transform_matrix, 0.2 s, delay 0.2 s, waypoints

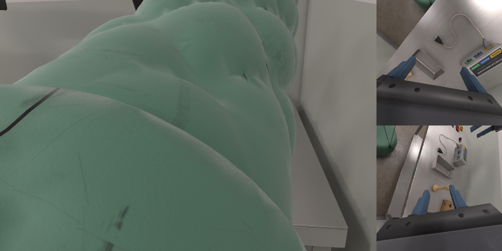R 793 -88 272, -27 74 -62, 3 65 76, 48. L 573 289 281, 0 0 -100, 0 100 0, 110. Camera 621 -559 396, 39 84 -38, 90 -44 -4
right matrix: -0.962 0.026 -0.273 0.793 -0.192 0.647 0.738 -0.088 0.196 0.762 -0.617 0.272; gripper: 0.048
left matrix: -1.000 0.000 -0.002 0.573 0.000 1.000 -0.001 0.289 0.002 -0.001 -1.000 0.281; gripper: 0.110

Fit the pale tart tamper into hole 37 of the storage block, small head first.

right matrix: -0.862 0.497 -0.101 0.797 0.036 0.260 0.965 0.010 0.505 0.828 -0.242 0.252
left matrix: -1.000 0.000 -0.001 0.573 0.000 1.000 0.000 0.288 0.001 0.000 -1.000 0.281
